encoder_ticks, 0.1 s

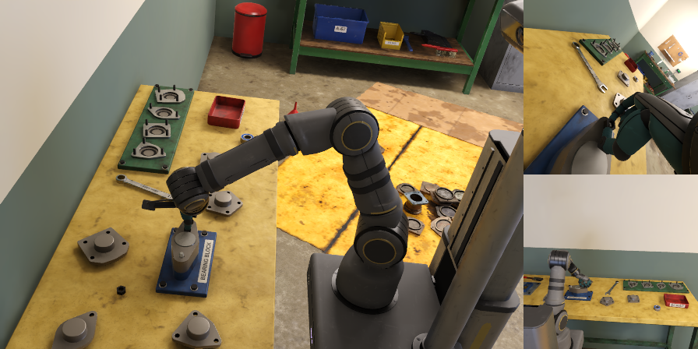R joints 14 19 26 103 -47 77 123, 459 -54 66, 0 -3 -100, -6 -100 2, 4, tips 14 27 90, 15 50 91, 6 37 55. Torso joints 469. Base. Camera 355 809 836, -4 -81 -58, -99 -3 11
2206,2266,2339,3217,1518,2928,3444,4,14,27,90,15,50,91,6,37,55,469,0,0,2048

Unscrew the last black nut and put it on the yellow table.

2276,2108,2352,3406,1461,2621,3165,0,16,41,82,18,35,82,5,37,54,469,0,0,2048
